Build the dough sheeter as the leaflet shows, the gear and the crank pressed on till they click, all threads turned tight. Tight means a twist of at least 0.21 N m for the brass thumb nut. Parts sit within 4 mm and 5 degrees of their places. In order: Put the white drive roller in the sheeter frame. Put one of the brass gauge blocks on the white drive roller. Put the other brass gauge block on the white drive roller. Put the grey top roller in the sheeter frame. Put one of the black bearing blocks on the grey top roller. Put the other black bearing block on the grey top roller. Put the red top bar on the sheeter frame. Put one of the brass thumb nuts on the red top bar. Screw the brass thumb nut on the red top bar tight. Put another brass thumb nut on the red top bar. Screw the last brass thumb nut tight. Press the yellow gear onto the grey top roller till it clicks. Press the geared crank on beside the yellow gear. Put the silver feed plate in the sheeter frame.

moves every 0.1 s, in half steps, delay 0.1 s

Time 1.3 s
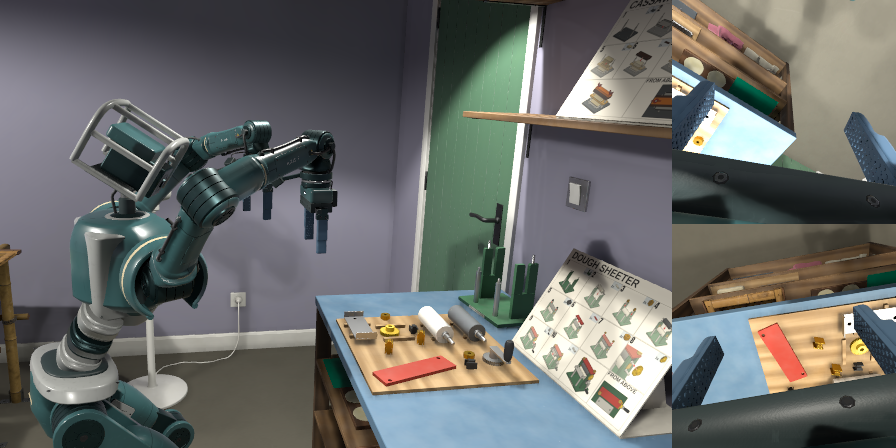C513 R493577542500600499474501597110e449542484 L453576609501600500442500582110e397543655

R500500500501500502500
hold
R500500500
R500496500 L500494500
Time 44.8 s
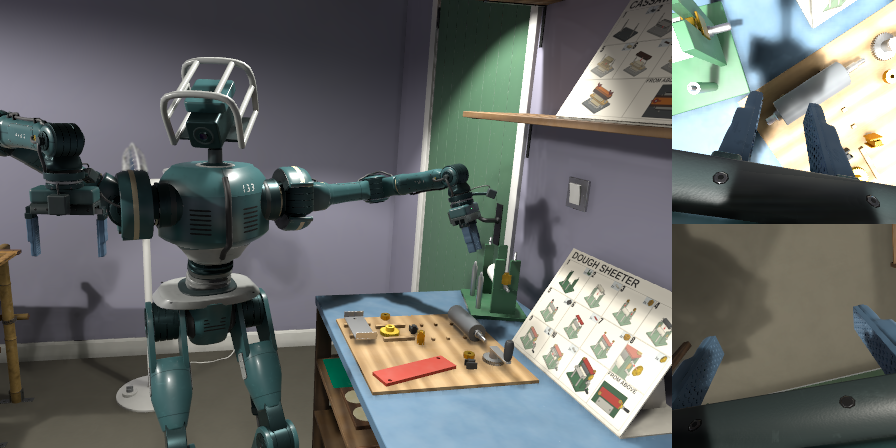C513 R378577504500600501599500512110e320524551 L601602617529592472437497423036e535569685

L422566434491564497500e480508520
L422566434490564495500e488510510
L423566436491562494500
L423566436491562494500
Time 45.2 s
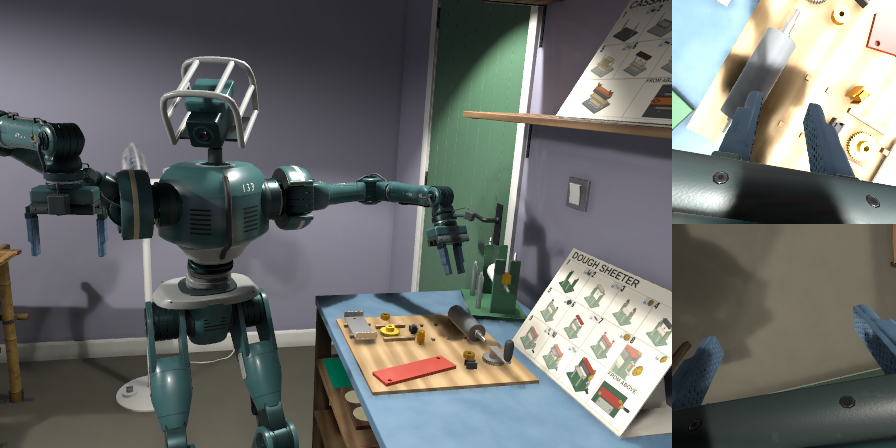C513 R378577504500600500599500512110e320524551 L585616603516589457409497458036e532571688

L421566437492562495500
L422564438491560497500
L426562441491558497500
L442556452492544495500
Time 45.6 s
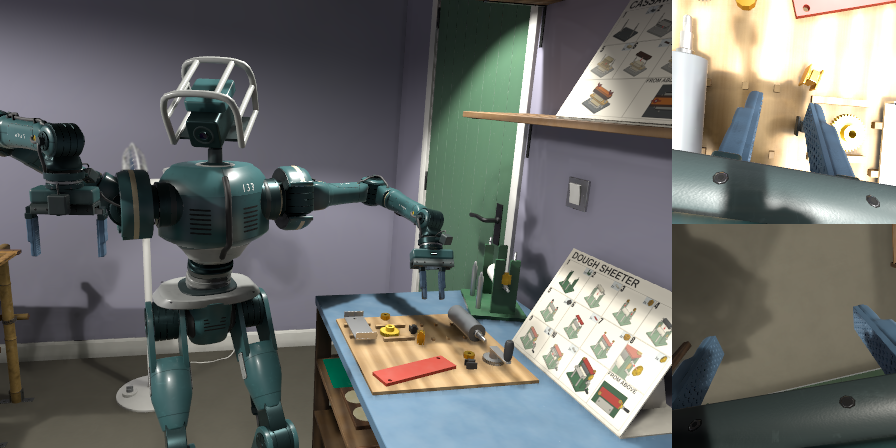C513 R378577504500600500599500512110e320524551 L570629590499586448400499501036e536571684

L468544466496524498500
L487528480e512506482
L497512492500502500500
hold
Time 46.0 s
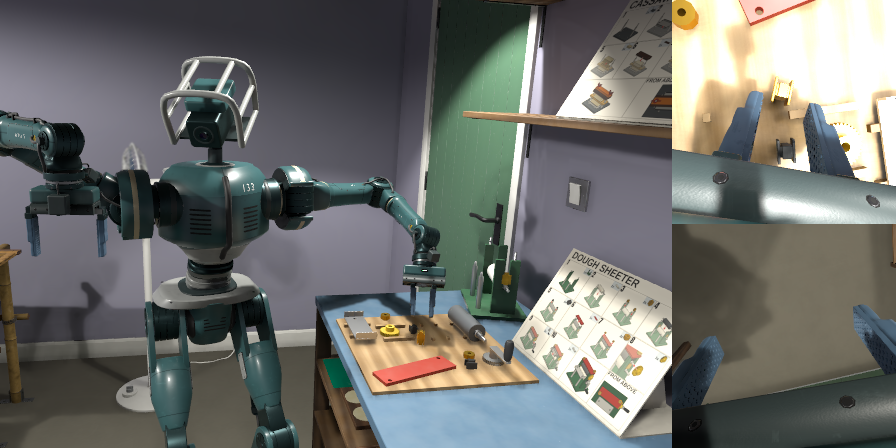C513 R378577504500600500599500512110e320524551 L565636585494585447401501512036e539571681

hold
L500500500
L500508496
L498520489
L497534481
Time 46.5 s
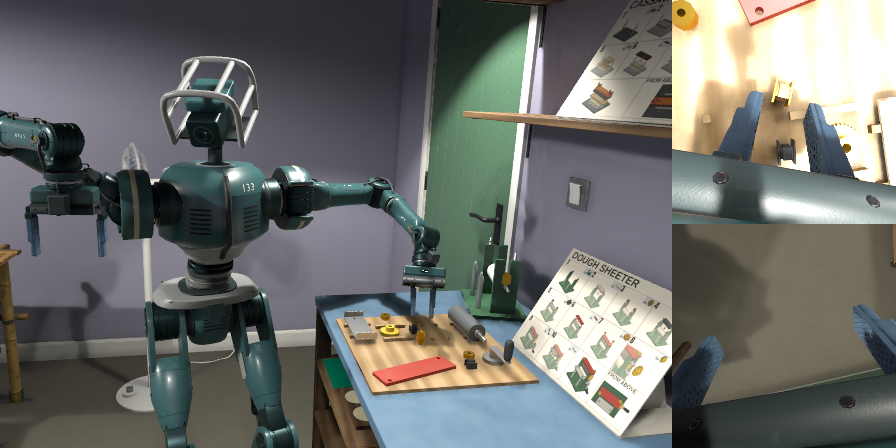C513 R378577504500600500599500512110e320524551 L565637585494585447401501512036e540571680

L497542473
L496542476
L498530482
L499516491
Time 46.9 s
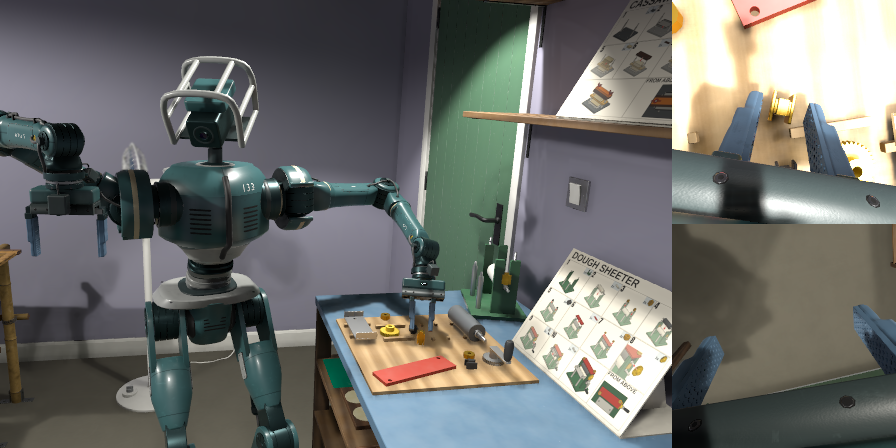C513 R378577504500600501599500512110e320524551 L565645580494585448401501512036e544571674

L500506496
hold
hold
L500498500500500500472
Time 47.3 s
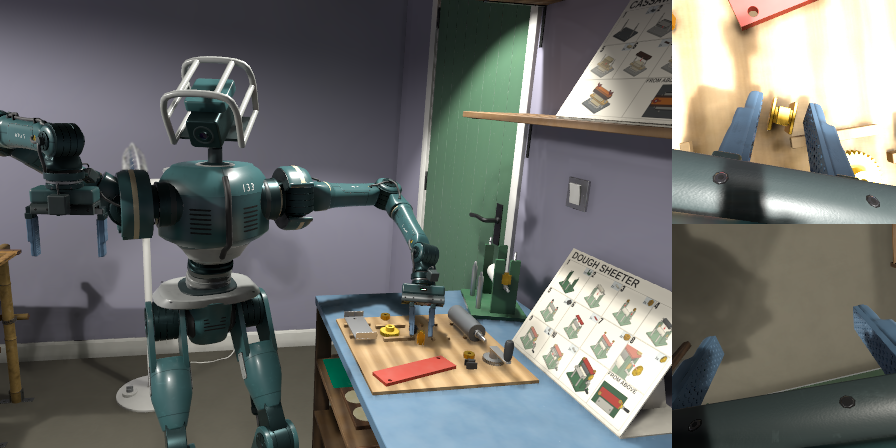C513 R378577504500600500599500512110e320524551 L565646579494585447401501512036e544571673

hold
hold
hold
hold
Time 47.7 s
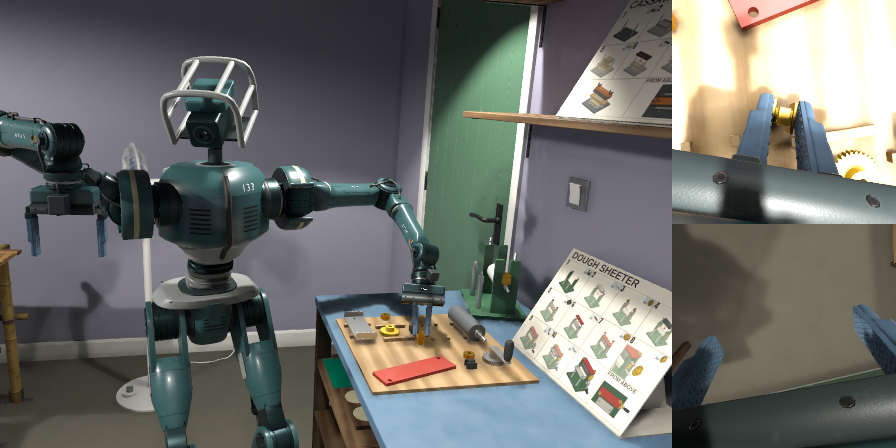C513 R378577504500600500599500512110e320524551 L565646579494585447401501512019e544571673

hold
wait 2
L500482500
L502458503
L514430517500492500500
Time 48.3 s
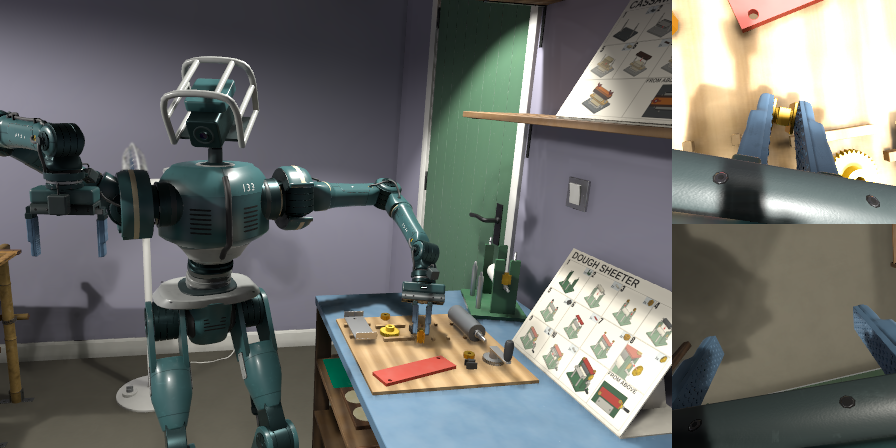C513 R378577504500600501599500512110e320524551 L565642579494585448401501512019e543571674

L527414535500482500500
L546422556500472500500e460508552
L560442571500466500500e457512552
L567456578500462500500e458512546
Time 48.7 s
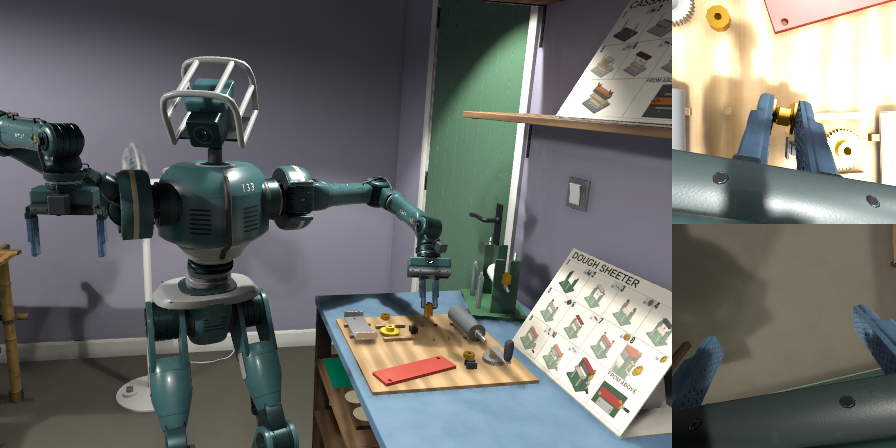C513 R378577504500600501599500512110e320524551 L573627590504585447400501494019e535572685

L567458581500460500500
L565458582500460500500
L565458582500460500500
L565460582500460500500
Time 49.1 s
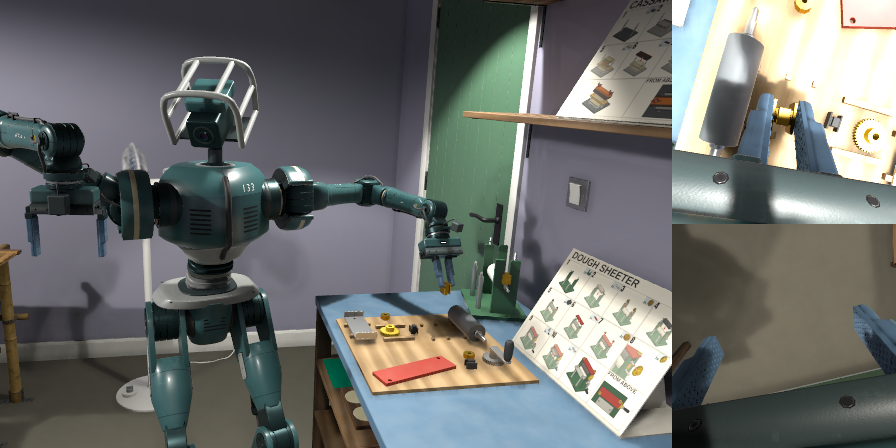C513 R378577504500600500599500512110e320524551 L587618607518585450406500465019e528572692

L565460582500460500500e481504515
L566458584502460499500
L566458584502460499500
L564458585500460500500
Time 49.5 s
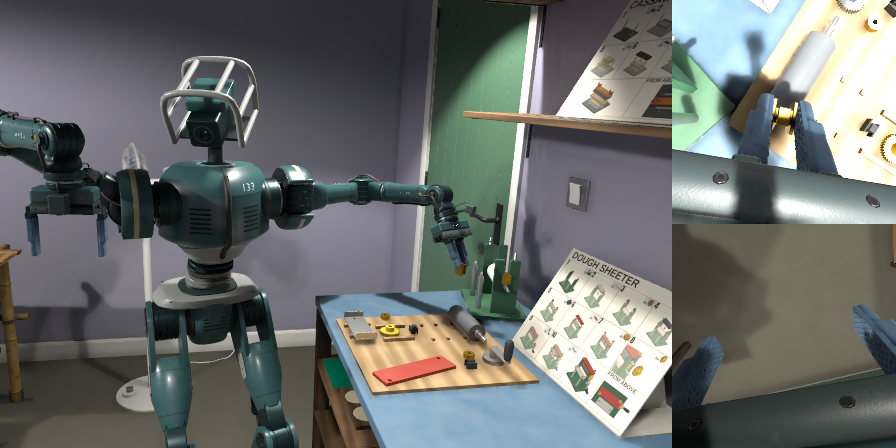C513 R378577504500600500599500512110e320524551 L600610625532585458420500440019e525572695

L564458585500460500500e500498500
L564458585500460500500
L565458582502460499500
L563458583502460499500
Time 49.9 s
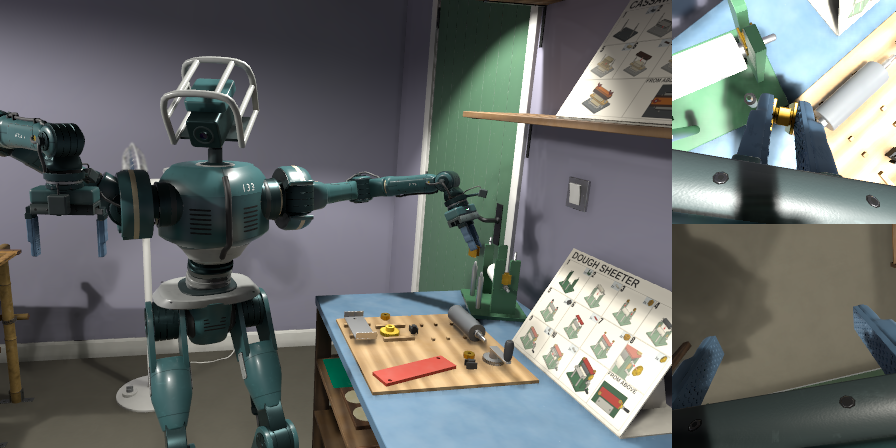C513 R378577504500600501599500512110e320524551 L614601643542585469441499419019e525570694

L563456586501460497500
L563456586499458498500e523490480
L563458586500458500500e532490472
L564460585502460499500e537488464
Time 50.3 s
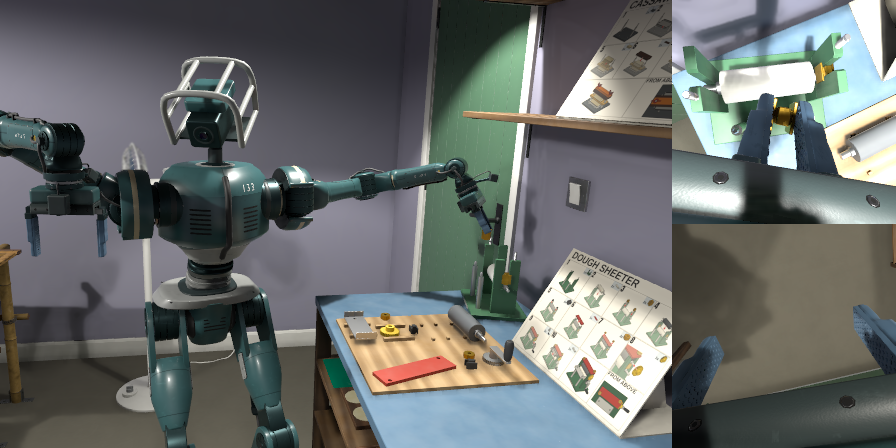C513 R378577504500600500599500512110e320524551 L627592662549585482467499405019e530567690

L560472582502462499500
L550514570502468499500
L538552552502476499500
L521564529502486499500
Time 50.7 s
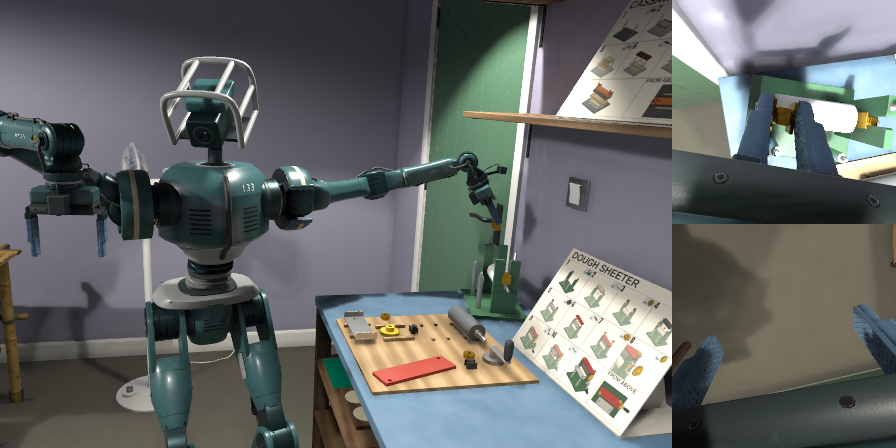C513 R378577504500600500599500512110e320524551 L637594676552585494490499400019e536566684

L508552509
L499530498
L499510498500500500500
hold
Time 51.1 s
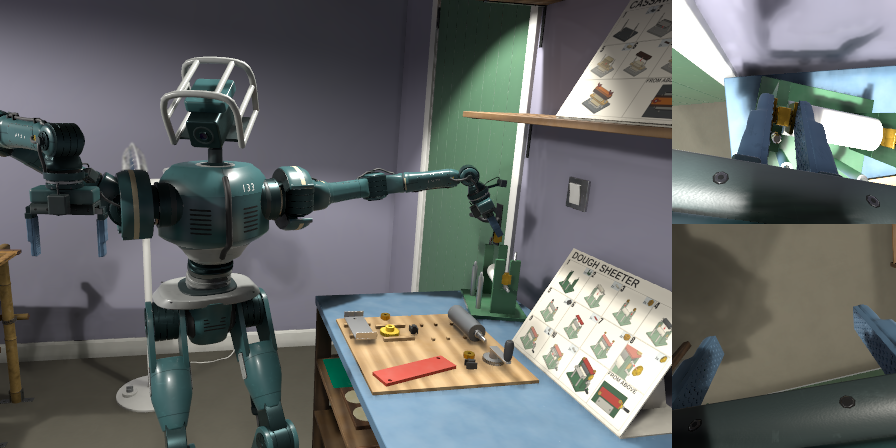C513 R378577504500600500599500512110e320524551 L638601678552585496493500400019e535567685

hold
L499502498501500497500
L500506500500500496500
L498512501
